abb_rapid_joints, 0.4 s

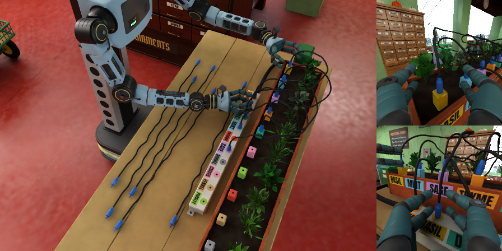R joints 16 3 -24 72 -14 6 109, 654 -43 72, 91 41 3, 41 -91 8, 23, tips 18 -20 131, 19 20 131, -19 20 131, -19 -19 131. L joints 38 16 -13 54 113 -33 -4, 746 184 163, 83 -56 3, -56 -83 -3, 86, tips 18 51 131, 19 -51 131, -19 -51 131, -19 51 131. Torso joints 666. Base. Camera 842 -1008 1202, -26 53 -81, 90 44 0
T_ROB_R: MoveAbsJ [15.8,3.4,-24.0,72.5,-14.1,6.5,108.8], vmax, fine, tool0;
T_ROB_R: g_MoveTo 23.1;
T_ROB_R: Set_thumb [18.3,-19.7,131.1];
T_ROB_R: Set_index [18.6,19.6,131.0];
T_ROB_R: Set_middle [-18.6,20.1,131.1];
T_ROB_R: Set_ring [-18.6,-19.5,131.2];
T_ROB_L: MoveAbsJ [38.4,15.6,-13.3,54.1,112.6,-32.8,-3.6], vmax, fine, tool0;
T_ROB_L: g_MoveTo 85.9;
T_ROB_L: Set_thumb [18.2,51.3,131.1];
T_ROB_L: Set_index [18.6,-50.9,131.4];
T_ROB_L: Set_middle [-18.6,-51.0,131.1];
T_ROB_L: Set_ring [-18.6,51.1,131.3];
Set_torso [665.9];
Set_base [0.0,0.0,0.0];

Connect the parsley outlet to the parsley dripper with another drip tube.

T_ROB_R: MoveAbsJ [13.1,8.6,-27.1,81.5,-12.0,-1.8,111.3], vmax, fine, tool0;
T_ROB_R: g_MoveTo 22.9;
T_ROB_R: Set_thumb [18.3,-19.6,131.1];
T_ROB_R: Set_index [18.6,19.5,131.1];
T_ROB_R: Set_middle [-18.6,20.9,131.2];
T_ROB_R: Set_ring [-18.6,-19.3,131.3];
T_ROB_L: MoveAbsJ [35.1,22.8,-16.6,62.7,109.4,-33.8,4.1], vmax, fine, tool0;
T_ROB_L: g_MoveTo 86.3;
T_ROB_L: Set_thumb [18.2,51.2,131.2];
T_ROB_L: Set_index [18.6,-51.2,131.4];
T_ROB_L: Set_middle [-18.6,-51.4,131.1];
T_ROB_L: Set_ring [-18.6,51.7,131.6];
